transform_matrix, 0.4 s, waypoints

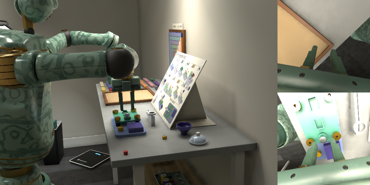R 460 -21 89, 0 -1 -100, 100 -3 0, 32. L 443 354 130, 1 0 -100, -89 -46 -1, 34. Base. Camera 324 -1183 414, 15 96 -22, 98 -17 -5
right matrix: 0.033 0.999 0.002 0.460 0.999 -0.033 -0.006 -0.021 -0.006 0.003 -1.000 0.089; gripper: 0.032
left matrix: 0.461 -0.887 0.009 0.443 -0.887 -0.461 -0.001 0.354 0.005 -0.008 -1.000 0.130; gripper: 0.034
base: 0.000 0.000 0.000

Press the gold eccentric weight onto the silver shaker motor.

right matrix: 0.455 0.890 0.002 0.501 0.890 -0.455 -0.005 -0.077 -0.004 0.004 -1.000 0.100
left matrix: 0.461 -0.887 0.009 0.442 -0.887 -0.461 0.000 0.353 0.004 -0.008 -1.000 0.130
